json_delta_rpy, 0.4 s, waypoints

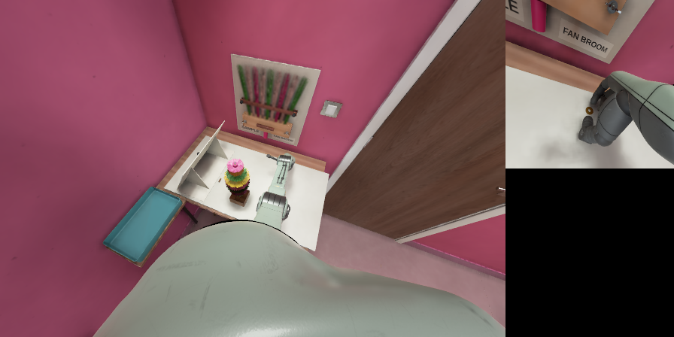R 693 -366 25, 13 11 -98, 62 -78 0, 18, tips 22 30 129, 23 83 131, 8 52 90, -14 49 79. Base. Head -14 55. Camera 100 -18 945, 56 -14 -82, -24 -97 0

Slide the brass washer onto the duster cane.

{"arm": {"position": {"x": 0.1, "y": -0.2, "z": -2.8}, "rotation": {"roll": 0.0, "pitch": -0.1, "yaw": 0.0}, "thumb": {"thumb_x": 0.0, "thumb_y": -0.1, "thumb_z": 0.0}, "middle": {"middle_x": 0.0, "middle_y": 0.0, "middle_z": 0.1}, "ring": {"ring_x": 0.0, "ring_y": -0.1, "ring_z": -0.5}}, "base": {"forward": 0.1, "left": 0.0, "turn_left": 0.0}, "head": {"pan": -0.1, "tilt": -0.1}}
